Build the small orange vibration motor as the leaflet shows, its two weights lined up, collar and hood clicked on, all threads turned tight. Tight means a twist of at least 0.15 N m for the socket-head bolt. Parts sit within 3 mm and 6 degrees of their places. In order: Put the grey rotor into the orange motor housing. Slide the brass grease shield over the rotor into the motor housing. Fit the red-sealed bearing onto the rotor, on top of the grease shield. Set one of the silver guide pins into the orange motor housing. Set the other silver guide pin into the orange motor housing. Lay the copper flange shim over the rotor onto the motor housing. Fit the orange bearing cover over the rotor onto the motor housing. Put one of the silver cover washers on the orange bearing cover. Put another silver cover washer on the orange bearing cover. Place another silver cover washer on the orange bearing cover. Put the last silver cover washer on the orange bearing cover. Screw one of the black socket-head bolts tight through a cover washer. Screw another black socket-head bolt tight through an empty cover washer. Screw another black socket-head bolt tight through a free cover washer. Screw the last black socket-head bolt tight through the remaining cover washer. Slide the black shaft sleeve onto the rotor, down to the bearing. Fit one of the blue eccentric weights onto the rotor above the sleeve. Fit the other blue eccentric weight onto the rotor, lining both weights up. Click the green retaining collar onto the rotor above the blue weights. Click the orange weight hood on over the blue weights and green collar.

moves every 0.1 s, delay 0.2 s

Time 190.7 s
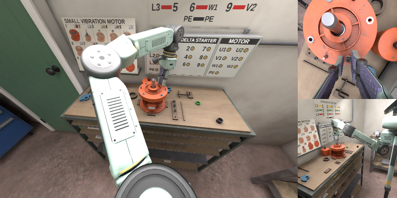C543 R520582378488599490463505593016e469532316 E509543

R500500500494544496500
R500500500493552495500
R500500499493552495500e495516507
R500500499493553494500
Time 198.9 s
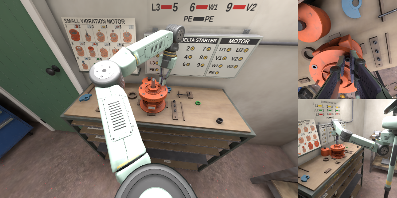C543 R520582378487599489578504438010e467544322 E509543

R500501500493552494500
R501501500492554494500e500504501
R500501500492553494500e502499501
R501501500492553494500
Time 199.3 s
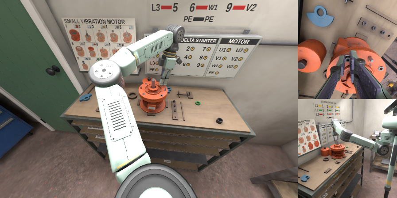C543 R520583378487599490511491401010e467545322 E509543

R501501500492553495500e501503502
R500500500501493501500e500499499
hold
hold
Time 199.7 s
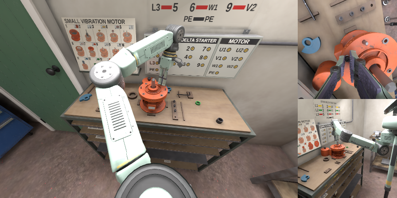C543 R520583378487599489445484418010e467545322 E509543

hold
hold
R500499500498514498500
R501499500496527497500
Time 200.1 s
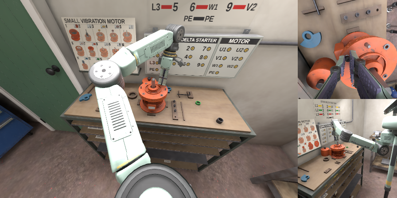C543 R520582378487599490468486406010e467544322 E509543

R501499500495531497500e501498500
R501499500496530497500e502492498
R500499500497519498500
R500499500499507500500
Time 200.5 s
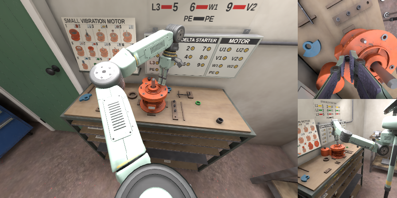C543 R520583378487599490436484425009e467544322 E509543

hold
hold
R500499500497521498500
R500499500495539496500
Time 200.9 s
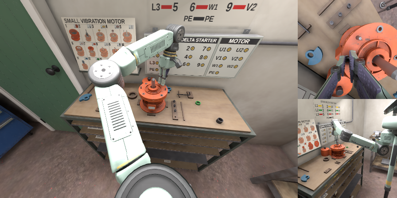C543 R520582378487599490428484433009e467544322 E509543

R500499500496529497500
R500499500498512499510
R500499500499503500509
hold
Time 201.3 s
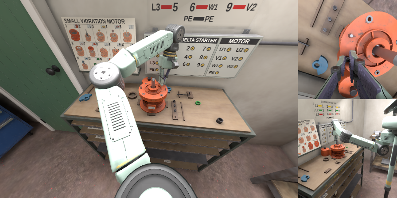C543 R521582378487599490408485464009e467546323 E509543

hold
hold
hold
R500495500
R500489500
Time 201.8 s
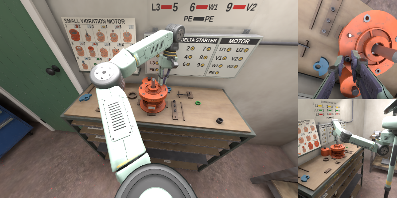C543 R521582378487599490407484465018e467546323 E509543

R500486500500500500503
R501486499501498501511
R505490491502488501500
R511493482504476501500
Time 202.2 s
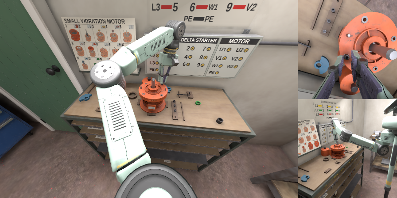C543 R521577378487599490408484465022e469543322 E509543

R516494474506465501500
R519494468507458501500e491481485
R520498466507455500500e491479483
R519503469506455499500e491484486
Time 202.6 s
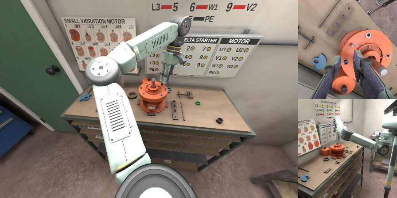C543 R526574369489599492429487431029e466537318 E509543

R516512473505454499500e491498494
R514521477505454499500e489510500
R511529483504455498500e488516502
R509534486504455498500e487521504
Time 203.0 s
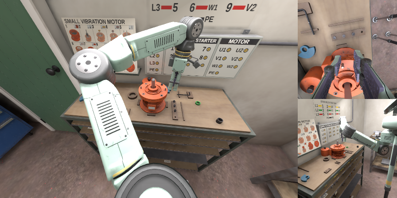C543 R534578357493600496490495401029e462535314 E509543

R508536487503455498500e489517502
R508536488503456497500e490520504
R506533491502465498500e491519504
R504529493501476498500e494513502
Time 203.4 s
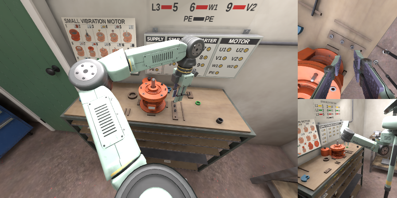C543 R538592351497600499553500415029e457543316 E509543

R502516497501488499500
hold
R500500500
hold
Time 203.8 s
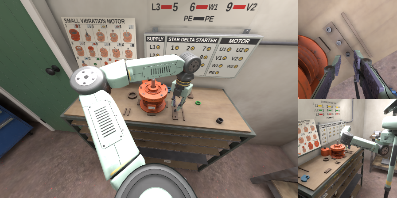C543 R540602348500600500576500436029e456546316 E509543

R500502500500500500492
R500509500
R499516499
R499517500
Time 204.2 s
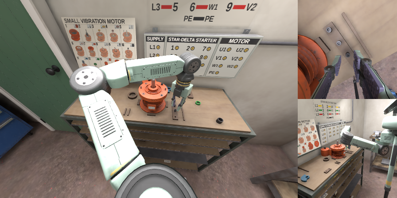C543 R540603348500600500577500436024e455547316 E509543

R500514500
R500508500
hold
hold
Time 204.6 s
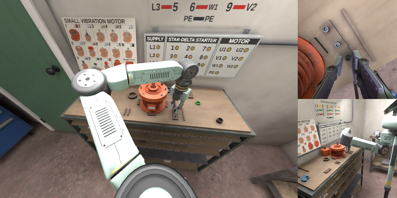C543 R539609348500600500576500436021e455549317 E509543

R500500500499500499487
hold
R500500500500500500500
hold
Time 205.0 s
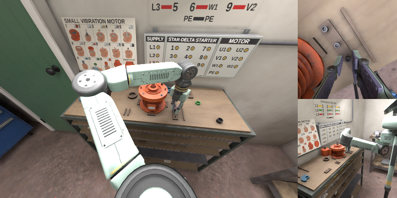C543 R539609348501600499576499436016e455550317 E509543

hold
hold
R500500500500500500496
hold
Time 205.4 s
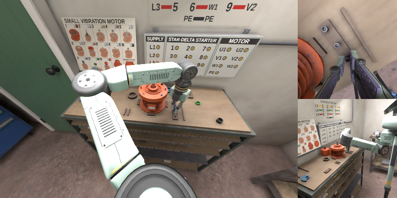C543 R539609348500600500576500436011e455550317 E509543

hold
hold
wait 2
R500494500
R500487500
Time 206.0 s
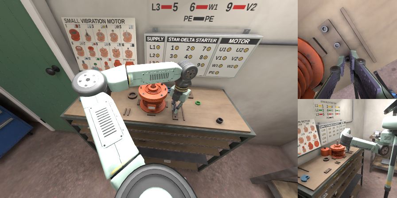C543 R539609348500600500576500436011e455550317 E509543

R500484500
R499485500500498500500
R498484501500488500500
R496483501500476500500e499495497
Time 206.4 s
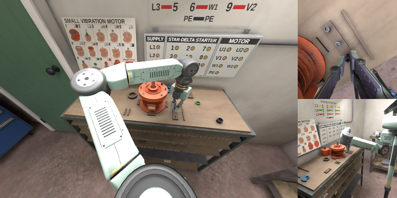C543 R539604348500600500577500436011e455547316 E509543

R494480501500466500500e498497497
R493478502500459500500e498491494
R492475502500455501500e498492495
R492475501500455501500e499488493
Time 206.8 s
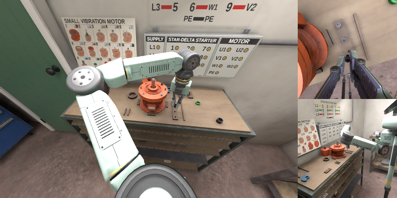C543 R537596349500600500596500471011e454544314 E509543

R492476502500455500500e498491494
R491476502500455500500e498490493
R489478503500456500500e497490491
R487480503500456500500e495494492
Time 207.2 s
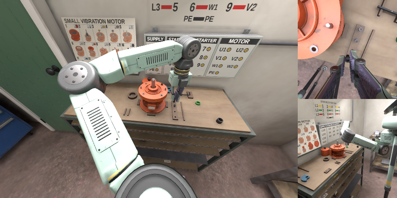C543 R534585349500600500593500537011e453540311 E509543

R483481503500455500500e494490488
R480483504499454500500e492494490
R479488505500455500500e491495489
R478495506500457500500e491490484
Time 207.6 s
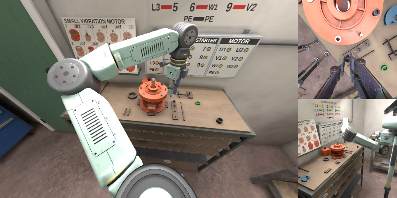C543 R527576350500600500549500587011e450536306 E509543

R481503504500465501500e492490484
R486509502500475500500
R493508501500488500500
R498503501
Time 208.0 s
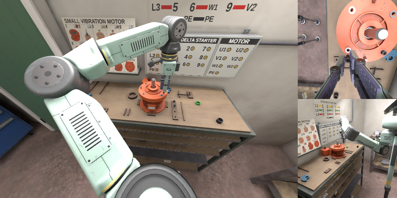C543 R519575352500600500494500600011e447533300 E509543

hold
R500500500500500500500
hold
R500502500
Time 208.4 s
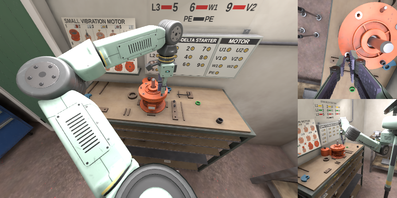C543 R518577352500600500487500599011e446533300 E509543

R501504500
R500506500
R500506500
R500505500
